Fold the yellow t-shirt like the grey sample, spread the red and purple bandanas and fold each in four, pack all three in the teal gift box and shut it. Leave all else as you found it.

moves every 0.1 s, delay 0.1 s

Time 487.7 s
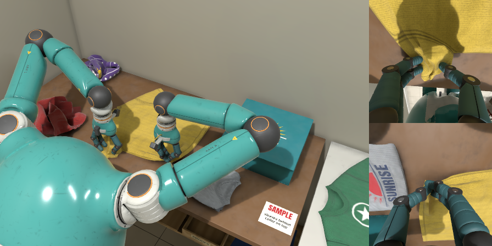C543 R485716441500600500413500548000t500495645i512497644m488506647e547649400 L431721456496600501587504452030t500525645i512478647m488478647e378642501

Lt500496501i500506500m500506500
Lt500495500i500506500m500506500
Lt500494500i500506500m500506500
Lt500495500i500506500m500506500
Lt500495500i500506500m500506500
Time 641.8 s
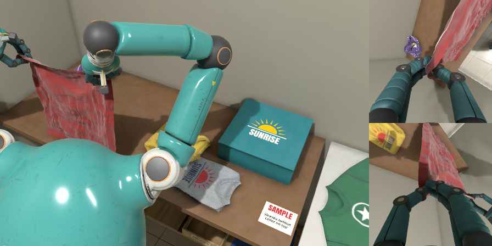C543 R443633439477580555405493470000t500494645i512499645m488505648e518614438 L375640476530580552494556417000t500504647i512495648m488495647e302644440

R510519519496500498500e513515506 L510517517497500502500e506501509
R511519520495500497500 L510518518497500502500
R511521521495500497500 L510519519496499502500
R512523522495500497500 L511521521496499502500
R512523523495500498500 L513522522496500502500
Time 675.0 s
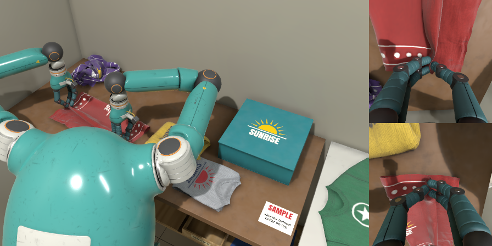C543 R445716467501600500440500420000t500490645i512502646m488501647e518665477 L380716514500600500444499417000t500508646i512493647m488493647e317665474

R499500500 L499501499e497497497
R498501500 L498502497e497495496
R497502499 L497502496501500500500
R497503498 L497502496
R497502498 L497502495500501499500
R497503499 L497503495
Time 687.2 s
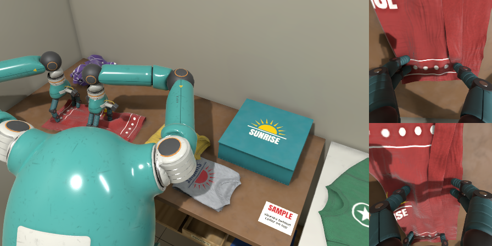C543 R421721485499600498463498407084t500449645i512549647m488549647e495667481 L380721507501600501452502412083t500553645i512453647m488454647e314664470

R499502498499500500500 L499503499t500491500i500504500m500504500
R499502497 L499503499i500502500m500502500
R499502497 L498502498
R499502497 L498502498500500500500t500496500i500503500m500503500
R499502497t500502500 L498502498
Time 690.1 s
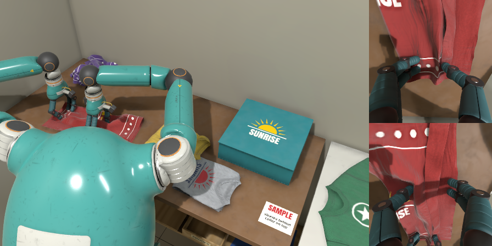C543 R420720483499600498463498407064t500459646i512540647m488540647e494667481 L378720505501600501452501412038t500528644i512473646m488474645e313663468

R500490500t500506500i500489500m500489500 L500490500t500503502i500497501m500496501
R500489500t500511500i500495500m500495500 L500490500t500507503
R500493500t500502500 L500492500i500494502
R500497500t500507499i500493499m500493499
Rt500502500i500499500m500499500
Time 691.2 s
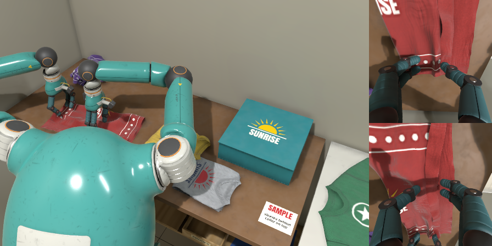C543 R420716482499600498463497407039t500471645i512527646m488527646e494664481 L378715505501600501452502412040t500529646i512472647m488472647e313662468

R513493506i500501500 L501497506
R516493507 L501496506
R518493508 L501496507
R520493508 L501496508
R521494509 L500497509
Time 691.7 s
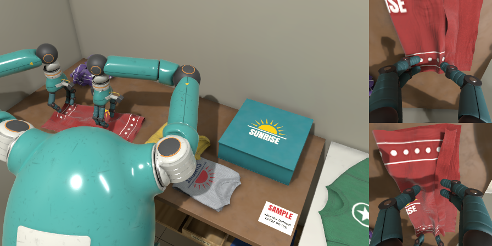C543 R428712486499600498463497407040t500471645i512528646m488527646e501663480 L379713508501600501452501412040t500529646i512472647m488472647e314662469

R522495510 L500497509
R522497510 L501498509
R522498510 L501499509500499500500
R521500510500499500500 L501500509500497500500
R520502509500498500500 L501501508500494500500
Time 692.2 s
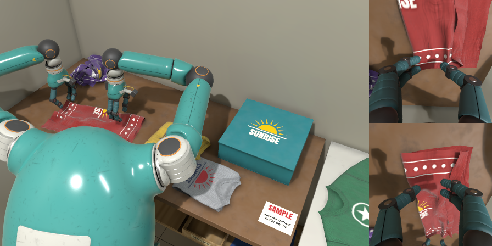C543 R440710492499600498463497407040t500471645i512528646m488527646e511663479 L379712513501600501453501412040t500529646i512472647m488472647e316663472

R519504508501498499500e516500495 L501502508500492500500
R518505508501498499500e515500495 L500503507500492500500
R516506508e515502495 L500504506500493500500
R515507507500499500500 L501504506500494500500
R512507505500498500500 L501503506500495500500
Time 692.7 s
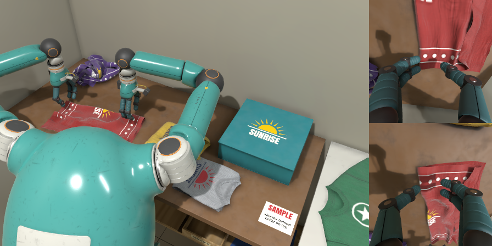C543 R450712496499600498466498406040t500471645i512528646m488527646e520664476 L379714517501600501466501406040t500529646i512472647m488472647e317664474

R510507504 L500503504500495500500
R507504503501499500500 L500502502
L500501501
hold
hold
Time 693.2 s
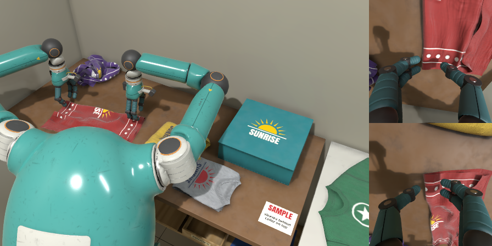C543 R454715498499600499468499405040t500471645i512528646m488527646e524666475 L379715519501600501471501404040t500529646i512472647m488472647e318665475

R500501500 L500501500
R500504500 L500504500
R500508499 L500507500
R499510499 L500509500
R499510499 L500509501
R499510499501500499500 L500510501
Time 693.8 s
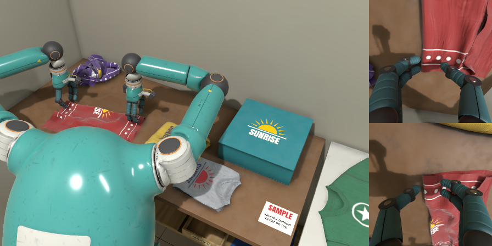C543 R454718497500600499468499405040t500471645i512528646m488527646e524667475 L379718519501600501471501404040t500529646i512472647m488472647e318666475

R500510499 L500510500500499500500
R500510499 L500509500
R500508499 L500508500
R500507499
R500505500i500501501m500502501 L500506501
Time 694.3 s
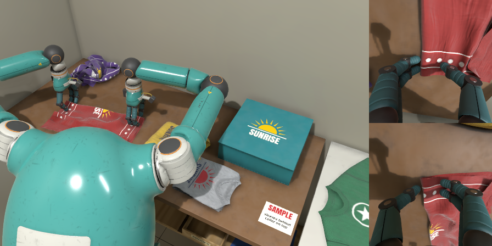C543 R453722497500600500468500405039t500471645i512527645m488526646e524670475 L379721519501600501472501404039t500528645i512472647m488472647e318667475

R500504500 L500504501
R500503500i500502502m500503501 Lt500501501
Ri500503502 L500503501
R500502500m500504502
hold
Ri500504502 L500502500
R500503500m500504501
hold
R500503500i500504501
Lt500501501
Ri500504501 Lt500502500
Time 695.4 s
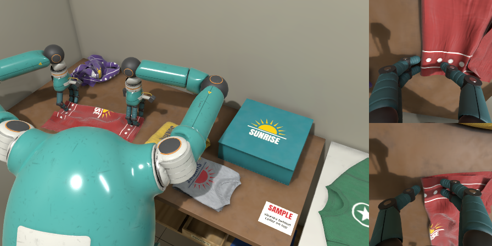C543 R453721497500600500468500405040t500470645i512527647m488528647e524670475 L379721519501600501471501404040t500529646i512472647m488472647e318667475

Ri500504501
R500503500500500500500t500505500i500496500m500496500 L500503501t500495500i500505500m500506500
R500503501498500501500i500495500m500495500 L500503501500500501500t500495500
R501504502497500501500t500505500i500495500m500494500 L500503502499501501500i500505500m500506500
R501503503t500505500i500495500m500494500 L501503504t500495500i500505500m500506500
R501503503t500504500i500495500m500494500 L501503504500500500500t500495500i500505500m500506500
R501503503t500504500i500495500m500494500 Lt500495500i500505500m500505500
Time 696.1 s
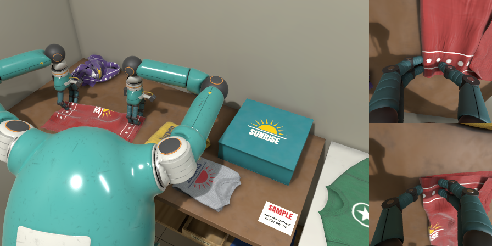C543 R454721498499600497468497405028t500477645i512522647m488522647e524670475 L380721520500600500471500404027t500524645i512479647m488480647e319668476

R501503503t500504500i500495500m500494500 L500503502t500495500i500505500m500505500
R501503503t500504500i500495500m500494500 L501503503t500495500i500505500m500506500
R501503503t500504500i500495500m500494500 L501503504t500495500i500505500m500506500
R501503503t500504500i500495500m500494500 Lt500495500i500505500m500506500
R501503503t500504500i500495500m500494500 L500504503t500496500i500505500m500506500
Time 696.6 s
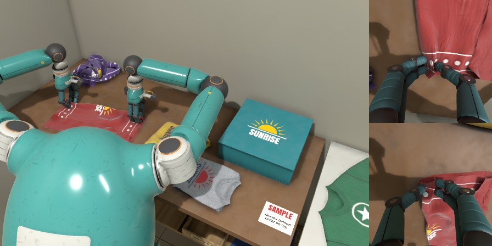C543 R454721499499600497468497405016t500482645i512516647m488514647e524670475 L380721521500600500471500404014t500518645i512486647m488487647e320668477

R501504503t500504500i500495500m500494500 L501503503t500496500i500506500m500506500
R501503503t500505500i500495500m500494500 L501503503t500496501i500506500m500506500
R501503503i500495500m500494500 L501503503t500496500i500506499m500506499
R501503503t500505500i500495500m500494500 L500504503t500500499i500506500m500507500
R501504502t500505500i500495500m500494500 L500504502t500501499i500506499m500507499
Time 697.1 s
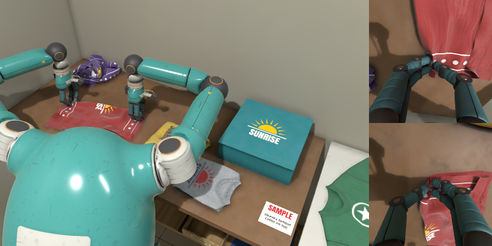C543 R454721500499600497468497405003t500488646i512509647m488507647e524670475 L380721522500600500471500404003t500514646i512493647m488493647e321668478

Rt500505500i500495500m500494500 Li500506500
R501504501t500506500i500494500m500499500 L500503500t500496499i500502498m500503498
R501503501t500501499i500496499m500499499 Lt500491497i500505497m500506497
Rt500508496i500494497m500493497 Lt500486495i500508495m500509495
Rt500513494i500490495m500488495 L500503500t500486495i500509496m500510495
Rt500517492i500488494m500486494 Li500509496
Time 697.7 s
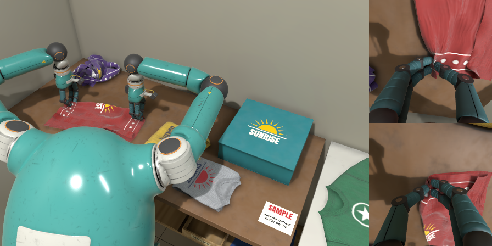C543 R455721500499600497468497405000t500489646i512507647m488505647e524670475 L380721523500600500471500404000t500514645i512496646m488497647e321669478

Rt500516493i500488495
hold
L500504500
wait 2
R500501500 L500501500
R500498499500501500500 L500498500
R500493498501501500500 L500494500501501499500
R499489497502501500500 L500490499
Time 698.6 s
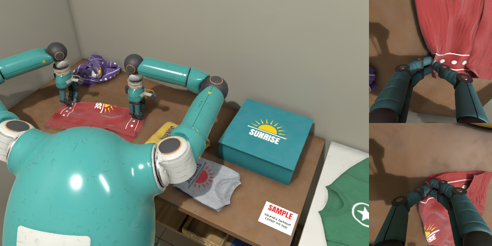C543 R455721500499600497467497406000t500491646i512505646m488503647e524670475 L380721523500600500471500404000t500513645i512496646m488497647e321668478

R499486496502501500500 L499487499501501499500
R499485495502501500500 L499485499502501499500
R499484493503501500500 L500483498502502499500
R499482492503502500500 L500482496
R499479491503502500500 L500480496502502499500
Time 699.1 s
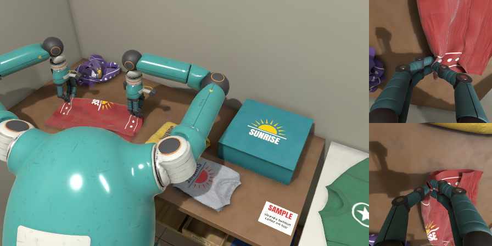C543 R454714498499600502466501406000t500491646i512504646m488503647e525666474 L380713522502600503469503405000t500511645i512497646m488498646e319666476

R499479490503502500500 L500479496502502499500
R499478488503502499500 L499478494502502499500
R499477487503502499500 L500477494502502499500
R498477485504502500500 L500477494502502499500
R499477485504502501500e502482495 L500477493502502499500
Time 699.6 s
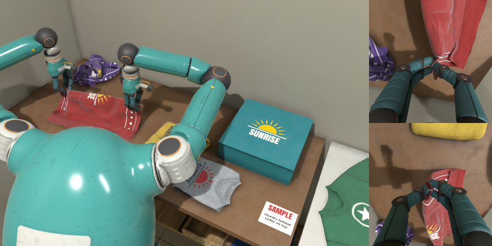C543 R453701492500600508462507408000t500491646i512504646m488503647e525659473 L380702519504600507466508406000t500511645i512498646m488498646e318662474

R499477484503503501500e501482495 L501477491503503499500
R499478482503503501500e502476492 L501478490503503499500
R499479480503503501500e504472489 L501479489503503499500m500510495
R499479480502503501500e503476490 L502479488503503499500
R499481480502502501500 L502481488502502499500
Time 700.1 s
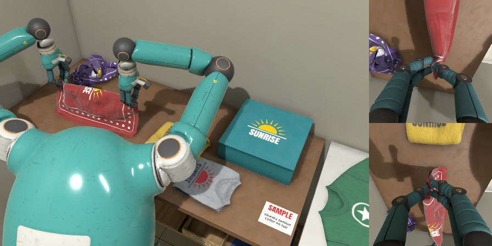C543 R453689483498599515457513411000t500491646i512504646m488503647e526647469 L381689514506599512461514409000t500511645i512498646m488498646e317657471

R500482481502502501500 L503482489502502498500
R500484482502502501500 L503484489502502499500
R499486483502502501500 L502486490502502499500e497492494
R500488485502502501500 L502489491502502499500
R500490487 L502490492
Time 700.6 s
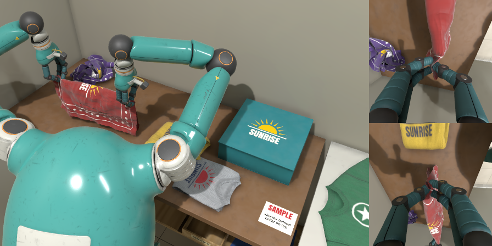C543 R452679472497598520453516413000t500491646i512504646m488503647e526639466 L382680508509598516458519411000t500511645i512498646m488498646e316654469

R500493490501501500500 L502492494501501500500
R500494493 L501494496
hold
hold
hold
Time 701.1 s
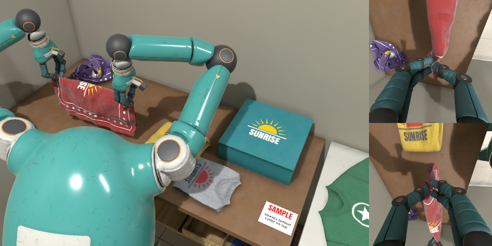C543 R452675467497598522452517414000t500491646i512504646m488503647e526635464 L383676505510598518456521412000t500511645i512498646m488498646e316652468

hold
hold
hold
hold
hold
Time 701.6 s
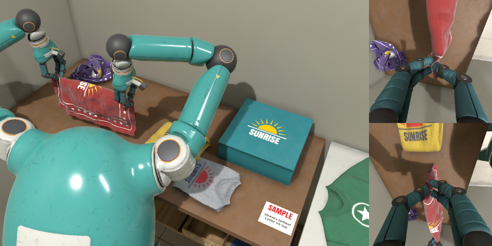C543 R452675468497598522452517414000t500491646i512504646m488503647e526635464 L383676505510598518456520412000t500511645i512498646m488498646e316652468

hold
hold
hold
hold
R499499499 L500499499
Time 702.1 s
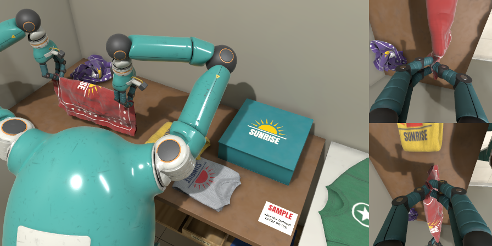C543 R452676468497598522452517414000t500491646i512504646m488503647e526635464 L383676505510598518456520412000t500511645i512498646m488498646e316652468

R497497494498500501500 L497497494499501501500
R494495489496500501500 L494494489497501501500
R493494487495500500500 L492493487496500502500
R492494486495500499500 L492493487495500502500
R492495486495500500500 L492495486495500503500
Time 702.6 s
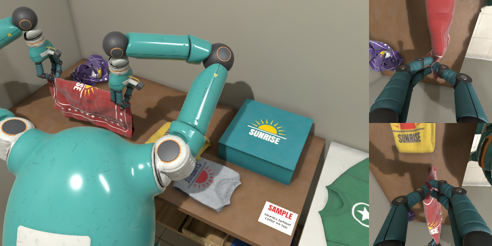C543 R450673463496599516452512413000t500491646i512504646m488503647e524634464 L380673501508599513455515412000t500511645i512498646m488498646e315651467

R492496486495500500500 L492496486495500503500
R492498486495500500500 L492498486496500502500
R492499486496500500500 L492499486497500502500
R491500484e492492499 L491500484
R491502483 L490501482
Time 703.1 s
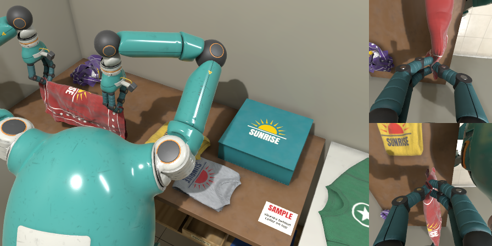C543 R445672455496600508452505413000t500491646i512504646m488503647e518632466 L376672493504600506455507411000t500511645i512498646m488498646e314650465

R491503482 L490503483
R492503485 L492504485
R494503490 L495504490
R497505495 L497504495
R501507501 L501506501
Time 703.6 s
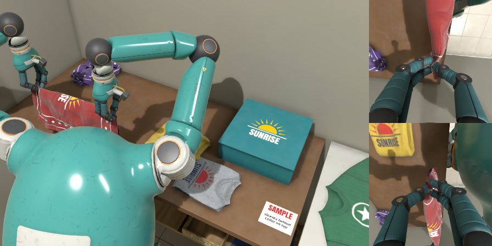C543 R441673447496600508452505413000t500491646i512504646m488503647e513628465 L372674485504600506455507411000t500511645i512498646m488498646e308649456

R504509507 L504509507
R506512511 L506512511
R507514513 L507514513
R508515514 L508515514499500500500
R508515514499500501500 L508515514
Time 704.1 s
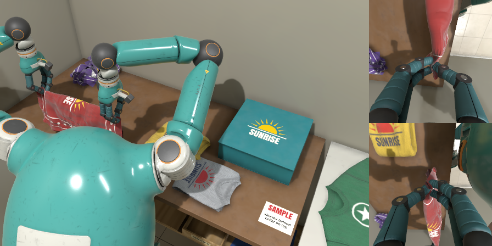C543 R444680452496600507452505413000t500491646i512504646m488503647e516633467 L374680490503600506455507411000t500511645i512498646m488498646e309651458

R508516515497500501500 L508516515498500501500
R508517515496500501500e514515501 L509517515497500502500
R509518516497500501500e515516501 L509518516497500502500e511507517
R509518517497500501500e515520501 L510519517497500502500e511505518
R510519518496500501500e514521501 L510519518497500502500e513508519
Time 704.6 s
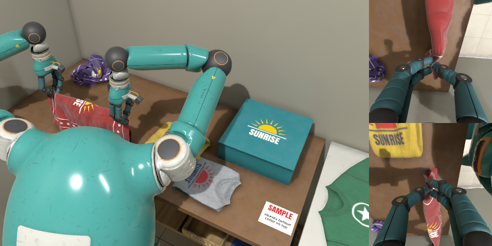C543 R448689460494600502452499412000t500491646i512504646m488503647e523642469 L379689498501600501455501411000t500511645i512498646m488498646e314655467

R510520519496500501500e515520500 L510519518497500502500
R509520518497500501500 L510519517497500502500
R509519517497499501500 L510519517497500502500
R509517517497500502500 L509518517497500502500
R509517516497500502500 L509517516497500502500i500508496
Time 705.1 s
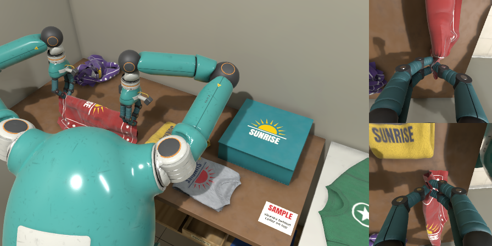C543 R453700470492600495452492412000t500491646i512504646m488503647e530653469 L384700508497600494455493411000t500511645i512498646m488498646e321660477

R508516515496500501500 L509516515497500502500
R508515515496500501500 L509515515496500502500e514502511
R508514514496500501500 L508514515496500502500e514498510
R507513514496500501500 L508513514497500502500e513502510
R507513514496500501500 L507513513497500502500e515504511
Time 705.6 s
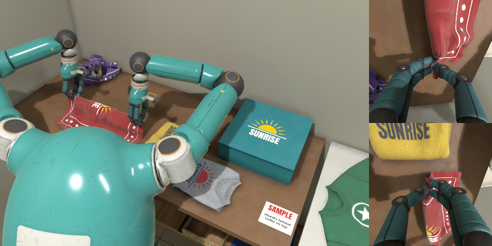C543 R458708478490599487453484414000t500491646i512504646m488503647e535661468 L389708516493599487455485412000t500511645i512498646m488498646e329663484

R506513513496500501500 L507512512496500502500e515502510
R506512512496500502500 L507511512496500502500e515499509
R506510511496500502500 L507510512497500502500e516499509
R506509511497500501500 L506509511497500502500
R505508510497500501500 L506508510497500502500
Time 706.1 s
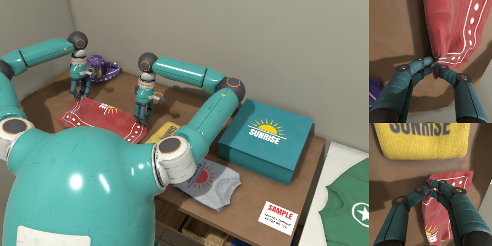C543 R461715485487597479453476415000t500491646i512504646m488503647e537667468 L393715522489597479456477413000t500511645i512498646m488498646e338664490

R505507509497500501500 L505507509498500501500
R505505508 L505506508499500501500e511498505
R504505507 L504505507e508496503
R503504507500500500500 L504504507e507498503
R503504507e500500500 L503503507e506500503
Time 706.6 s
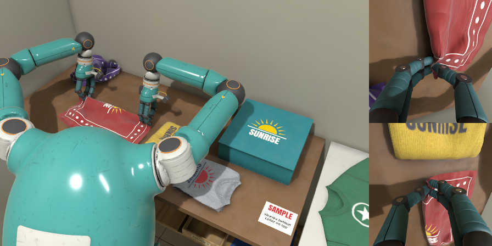C543 R464718489486596476454472416000t500491646i512504646m488503647e537669468 L395718527487596476457473414000t500511645i512498646m488498646e345665493

R503502506 L503502506e505500502
R503501505 L503502505
R503503504 L503503504
L502501503
hold
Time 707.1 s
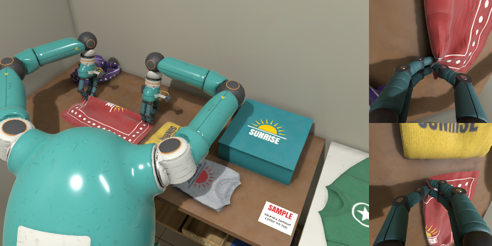C543 R466720492486596476454472416000t500491646i512504646m488503647e537670468 L397719530487596476457473414000t500511645i512498646m488498646e348665494

R500500500 L500500500
L500500500499500500500
hold
hold
R500499501i500491496 L500500501m500509496
R501499502t500505496i500500498m500498497 L501499502t500498498i500498499m500499499
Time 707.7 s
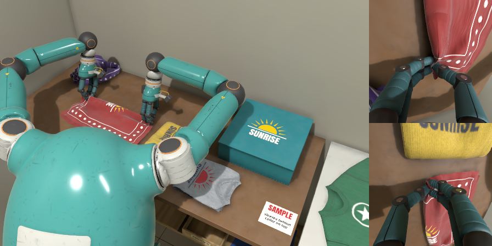C543 R466720492486596476454472416000t500491646i512504646m488503647e537670468 L397719530487596476457472414000t500511645i512498646m488498646e348665495

R501500502t500486500i500518501m500518500 L502499502t500513501i500480502m500481501
R501500502t500474500i500524501m500529500 L502500502t500524501i500469501m500470500
R501500502t500473501i500526501m500526501 L501500502t500524502i500472501m500475501
R501499503i500518500m500519500 L501499503t500514500m500481499
R501499503 L501499503t500506500m500491500
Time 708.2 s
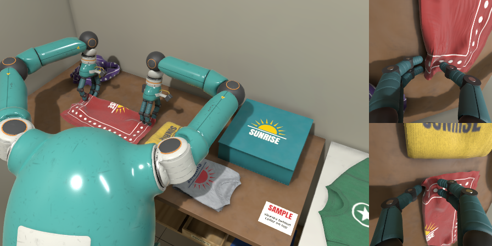C543 R466719493486596476454472416039t500470646i512525647m488526647e537670468 L397719531487596476457472414041t500531646i512472647m488474647e349665495

R502500503t500496500 L502499503i500497500
R502499503 L502499502i500498500m500498500
R502499503 L501499502
R501499503 L501499503
R501499503t500501500 L502499504
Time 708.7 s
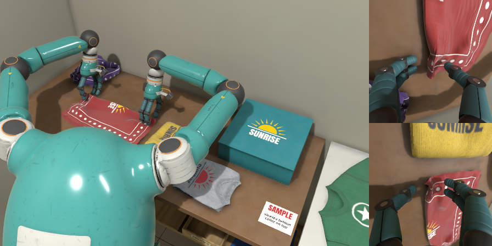C543 R467719495486596476454472416056t500463646i512535647m488535647e537670468 L398719532487596476457472414055t500537646i512465647m488465647e351665496

R502498503 L502498503
R503498503 L502498503
R502498504 L502498504
R502498504 L503498504
R502498505 L503498505
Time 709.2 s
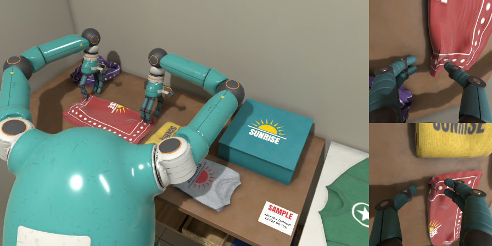C543 R468718497486596476454472416055t500463646i512535647m488535647e536670468 L399718534487596476457472414055t500537646i512465647m488465647e353665496

R503498506 L503498506
R504498506 L504498507
R504497507 L504497507
R504497507 L504497507
R504496507 L504496507501500500500
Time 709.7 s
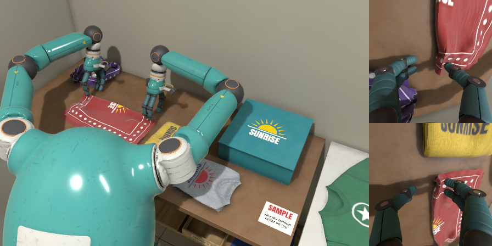C543 R470717500486596476454472416055t500463646i512535647m488535647e536669469 L401716538487596475457472414055t500537646i512465647m488465647e358665497

R504495507502500499500 L503495506502500499500
R503493506504500498500 L503493505504500498500
R502489505505500497500 L503490505505500497500
R502486504506500496500 L503486505506500497500
R503485504506500496500e500485498 L502484505506500497500
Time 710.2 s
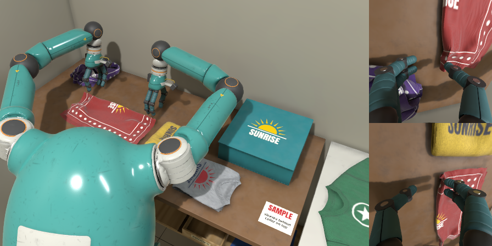C543 R472713503489597480453477415055t500463646i512535647m488535647e535667469 L403713541489597480456478413055t500537646i512465647m488465647e359663498

R503484504505499497500 L502484504505500497500
R501490503 L501490502503500498500
R500497501501500499500
hold
hold
